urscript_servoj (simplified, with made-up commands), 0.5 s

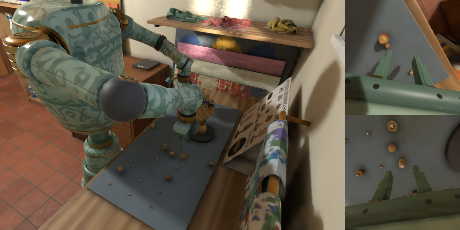R joints 90 26 -112 96 -117 79 -114, 438 -113 90, -1 0 -100, 30 95 0, 41. L joints 49 53 -68 114 95 -106 112, 376 251 63, 0 1 -100, -38 92 1, 41. Torso joints 460. Base. Camera 483 -671 617, -14 81 -58, 98 19 4
right: servoj([1.5754, 0.4588, -1.9567, 1.6809, -2.0415, 1.3857, -1.9882])
right: rq_move(161)
left: servoj([0.8554, 0.9246, -1.1801, 1.9844, 1.6639, -1.8546, 1.9603])
left: rq_move(160)
set_torso([0.460])
set_base([0.000, 0.000, 0.0000])

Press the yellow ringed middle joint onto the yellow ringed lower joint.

right: servoj([1.5379, 0.4500, -1.9686, 1.6465, -2.0593, 1.3503, -1.9854])
set_base([0.000, 0.000, 0.0001])
